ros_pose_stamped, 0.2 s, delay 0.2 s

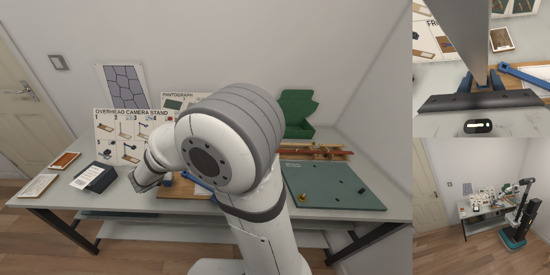R 447 347 101, 71 0 -70, 0 -100 0, 40. Base. Head 2 38. Camera 10 153 632, 79 3 -62, 4 -100 0
pose: {position: {x: 0.4467, y: 0.3471, z: 0.1015}, orientation: {x: 0.922, y: 0.000, z: 0.387, w: 0.001}}
gripper: {position: 0.0397}
base: {forward: 0.0000, left: 0.0000, turn_left: 0.000}
head: {pan: 0.036, tilt: 0.663}

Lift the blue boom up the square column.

pose: {position: {x: 0.3992, y: 0.3460, z: 0.1089}, orientation: {x: 0.928, y: -0.011, z: 0.372, w: -0.003}}
gripper: {position: 0.0447}
head: {pan: 0.037, tilt: 0.663}
